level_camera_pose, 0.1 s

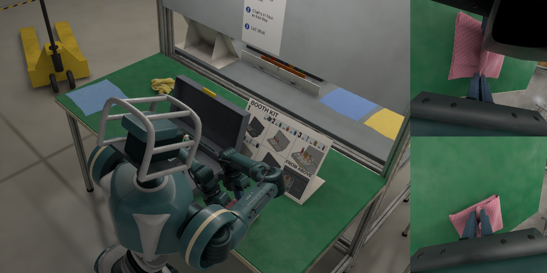R 162 1256 1059, 29 89 -36, 63 -46 -62, 10. L 94 1258 990, 43 88 -22, 64 -46 -61, 3. Base. Camera 2094, 1 65 76, 100 -1 0
R540814515529589464563454438010 L524815497543588478564454439003 B500500500

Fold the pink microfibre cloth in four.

R539817516531587462563451439007 L522817498545586477563451440004
